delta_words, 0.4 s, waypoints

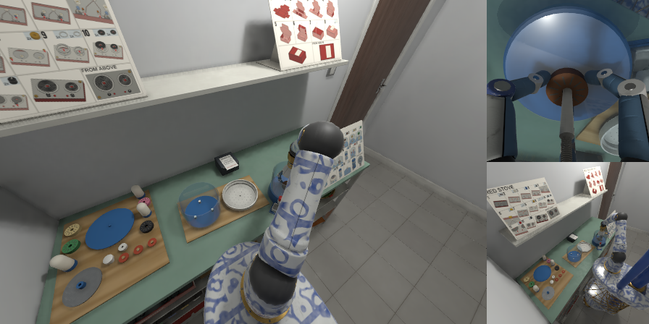R 238 692 547, 0 100 0, -93 0 -36, 52, tips 0 -34 146, 29 17 146, -30 17 146. Base. Camera 1623, 0 69 73, 100 0 0

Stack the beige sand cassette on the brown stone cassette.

R right 0 open 10t500495500i504503500m496502500 B500500500
